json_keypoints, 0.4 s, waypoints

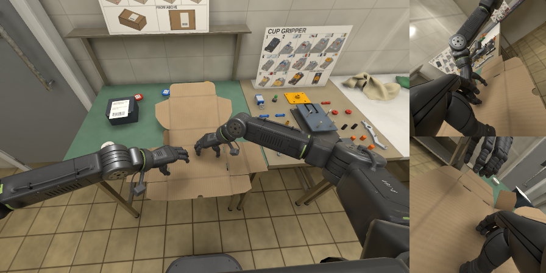R 504 -45 864, 1 1 -100, 22 98 1, 62, tips 12 2 105, 17 76 105, 4 76 105, -10 77 102, -23 77 91. L 416 67 935, 15 -24 -96, -46 84 -28, 61, tips 12 -3 105, 18 -76 105, 3 -76 105, -10 -76 102, -23 -76 91. Base. Camera 128 -4 1437, 63 -5 -77, -7 -100 0
{"right": {"points": [502.7, -45.8, 984.4, 494.8, -85.1, 864.1, 512.4, -5.1, 864.7], "thumb": [12.2, 1.7, 104.6], "index": [17.4, 76.1, 104.8], "middle": [3.6, 76.3, 104.9], "ring": [-10.2, 77.0, 102.1], "little": [-22.6, 77.2, 90.9]}, "left": {"points": [398.6, 95.4, 1050.1, 397.7, 101.1, 923.7, 434.7, 32.9, 946.1], "thumb": [12.3, -2.9, 104.6], "index": [17.5, -76.5, 105.2], "middle": [3.3, -76.0, 105.1], "ring": [-10.4, -76.3, 102.2], "little": [-22.5, -76.3, 91.2]}, "base": [0.0, 0.0, 0.000]}

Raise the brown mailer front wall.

{"right": {"points": [501.0, -47.7, 974.4, 493.2, -80.3, 854.3, 508.1, -14.7, 854.4], "thumb": [18.1, 5.8, 105.2], "index": [17.3, 76.1, 104.8], "middle": [4.3, 69.0, 106.2], "ring": [-10.2, 77.2, 102.1], "little": [-23.2, 78.7, 90.0]}, "left": {"points": [281.9, 87.6, 987.6, 301.8, 62.0, 865.1, 343.1, 8.5, 909.9], "thumb": [12.3, -2.6, 104.6], "index": [17.5, -76.7, 105.1], "middle": [3.3, -76.2, 105.1], "ring": [-10.4, -76.5, 102.2], "little": [-22.8, -78.2, 90.8]}, "base": [0.0, 0.1, 0.000]}
